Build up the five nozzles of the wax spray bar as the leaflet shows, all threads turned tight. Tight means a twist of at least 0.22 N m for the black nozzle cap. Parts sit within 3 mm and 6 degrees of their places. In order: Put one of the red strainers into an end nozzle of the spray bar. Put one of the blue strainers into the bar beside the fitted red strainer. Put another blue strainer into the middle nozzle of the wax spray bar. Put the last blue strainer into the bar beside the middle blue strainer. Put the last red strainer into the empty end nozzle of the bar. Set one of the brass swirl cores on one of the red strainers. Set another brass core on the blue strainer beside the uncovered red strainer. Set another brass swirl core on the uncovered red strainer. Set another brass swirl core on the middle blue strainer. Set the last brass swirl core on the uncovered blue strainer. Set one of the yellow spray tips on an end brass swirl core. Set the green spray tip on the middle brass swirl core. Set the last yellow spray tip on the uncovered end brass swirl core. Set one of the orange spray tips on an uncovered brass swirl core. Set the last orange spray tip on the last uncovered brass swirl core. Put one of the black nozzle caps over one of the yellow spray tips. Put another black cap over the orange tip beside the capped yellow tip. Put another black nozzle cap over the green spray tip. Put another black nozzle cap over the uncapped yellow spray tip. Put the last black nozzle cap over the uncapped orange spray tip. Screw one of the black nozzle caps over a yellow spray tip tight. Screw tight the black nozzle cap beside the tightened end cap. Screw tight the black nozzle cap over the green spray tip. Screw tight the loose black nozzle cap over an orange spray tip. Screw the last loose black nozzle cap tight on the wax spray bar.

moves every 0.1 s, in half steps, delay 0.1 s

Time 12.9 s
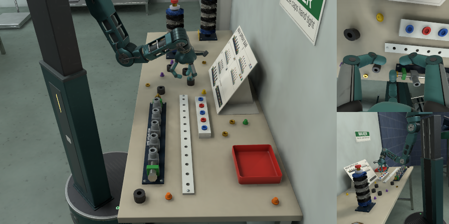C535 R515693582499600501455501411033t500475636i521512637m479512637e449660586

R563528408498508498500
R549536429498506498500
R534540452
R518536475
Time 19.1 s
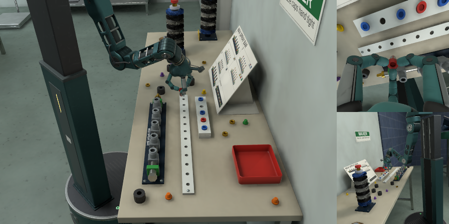C535 R503693558501600500424501435019t500481636i516509636m486508635e440663581

R395480493500534502500
R416498496500528502500
R439514496500522502500
R465524498500512502500t500505497i492496495m505497497
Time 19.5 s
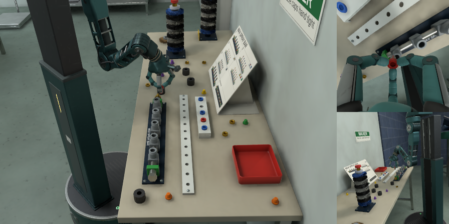C535 R482689557501600500411501455019t500481636i516509636m486508635e425666589

R486524498t500504498i493497496m503498498
R498516498i493497496
Ri493497496
Ri493497496
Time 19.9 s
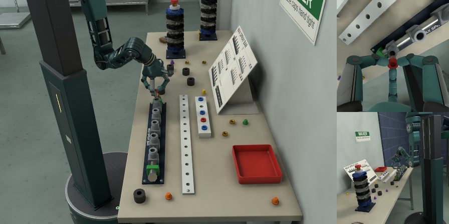C535 R477693557501600500408501460019t500481636i516509636m486508635e421667593

hold
hold
R500502502
R500506502
R502510502
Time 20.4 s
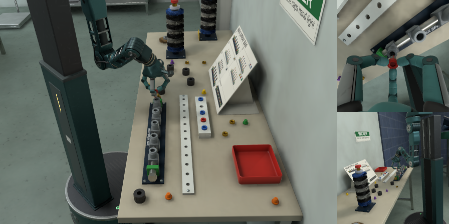C535 R477694557500600500408500460019t500481636i516509636m486508635e421667592

R502512500
R502512500
R500512500
R500512500
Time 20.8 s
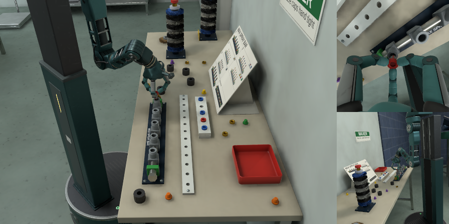C535 R478696557500600500408500460019t500481636i516509636m486508635e421667593

R500512500
R500512500500502500500i493497496m503498499
R500512500i493498496
R500512500i493498496
